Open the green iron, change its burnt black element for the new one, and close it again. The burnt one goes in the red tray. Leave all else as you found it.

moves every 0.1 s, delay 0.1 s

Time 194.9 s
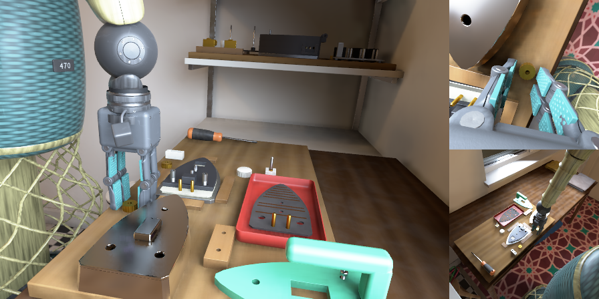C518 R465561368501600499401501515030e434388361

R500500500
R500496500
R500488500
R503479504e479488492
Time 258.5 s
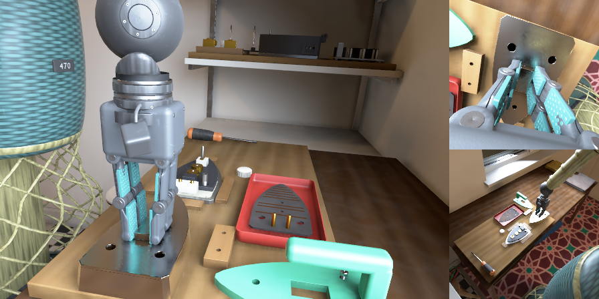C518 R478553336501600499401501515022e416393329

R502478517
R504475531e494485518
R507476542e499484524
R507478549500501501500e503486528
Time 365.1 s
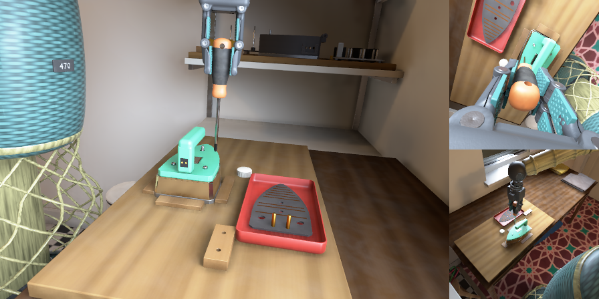C518 R499508394500600500400500494030e422414310

R518505545501476500500e537509526
R517506545501475499500e535509527
R517506545501475499500e534510528
R517506545501476499500e533512529
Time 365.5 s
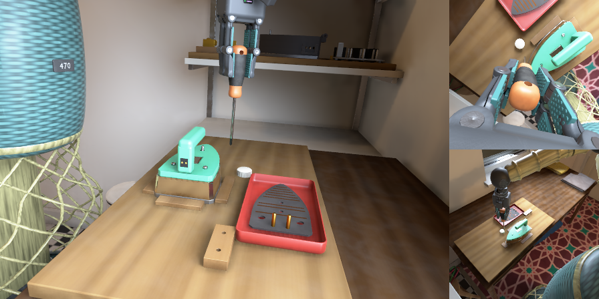C518 R507511414499600500409499458030e438417322

R517506545500476500500e533513530
R517506544500475500500e531513531
R518505544501475499500e529514532
R517506544501476499500e528515532
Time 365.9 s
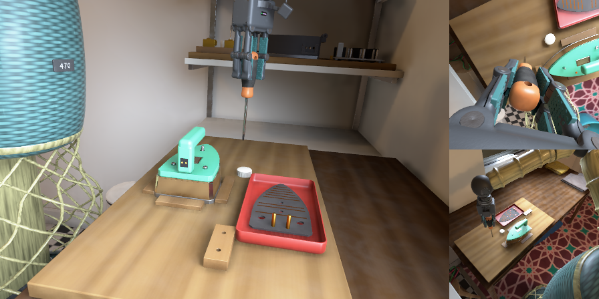C518 R515514433499600499431499428030e453423336

R517506544500476499500e527516534
R517506545500476499500e526517536
R517507544501476500500e524518535
R515510539501478500500e521517532
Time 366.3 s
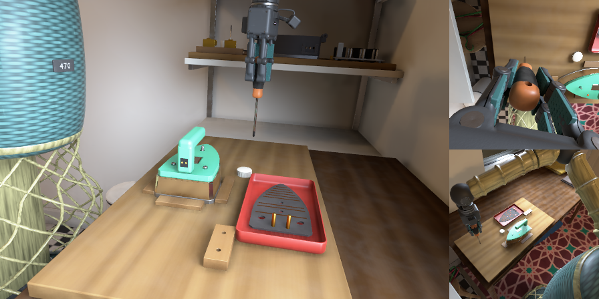C518 R523516453500600499462499408030e465430351

R513515531500482499500e517517527
R508517518500490499500e511514516
R502517506501497499505e505510504
R500512500
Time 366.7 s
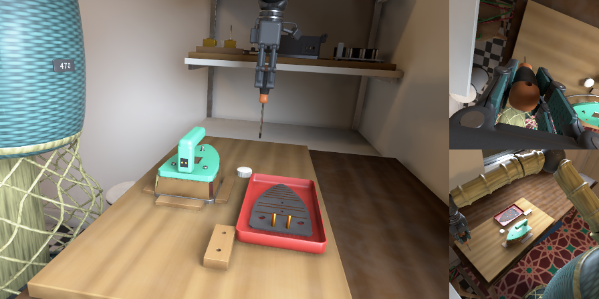C518 R528521466499600499487499401030e473437363

R498507499
R492503501
R484502502
R473505503e498498495
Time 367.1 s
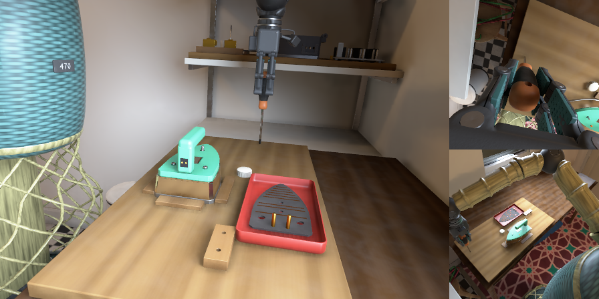C518 R527526467501600500487500401031e473438363

R464510504e498499494
R458518505e498498496
R455525505e500502498
R457533505500500502500e503507500
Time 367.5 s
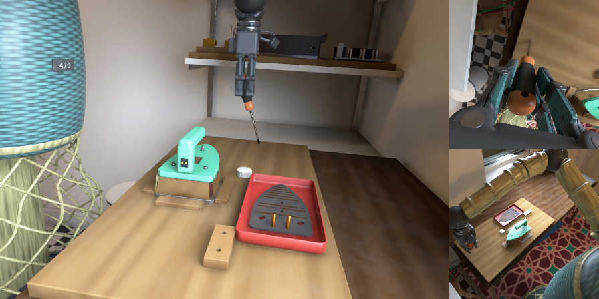C518 R512529469502600500487500401031e471435361

R462538503e505509504
R468542503e507513506
R474541503e508514507
R480538503e509517508
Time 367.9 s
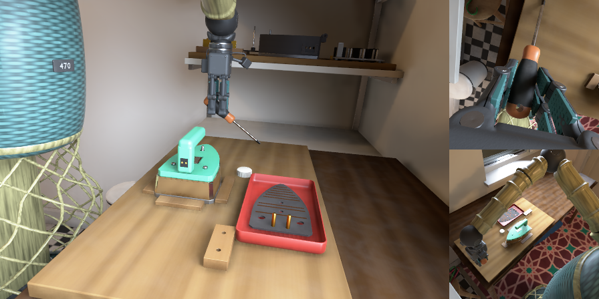C518 R496544470501600500487500401031e473438363

R486535502e509517507
R492528500e507514505
R495518500e505511503
R498509500
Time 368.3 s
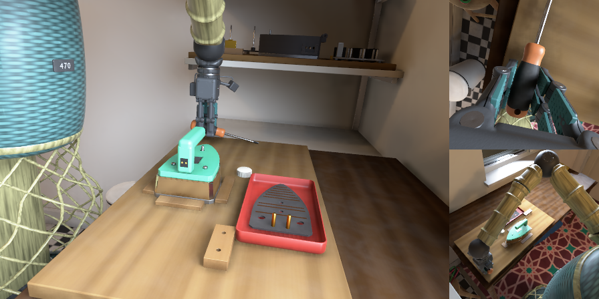C518 R489559471501600500488500401031e477444366

hold
hold
hold
R500501500
R500503500500500501523
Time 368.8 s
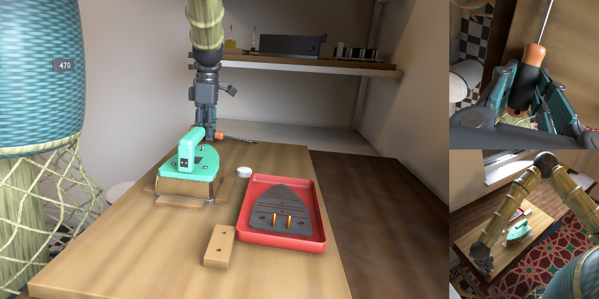C518 R489562471501600500487500401030e477445367

hold
hold
hold
hold
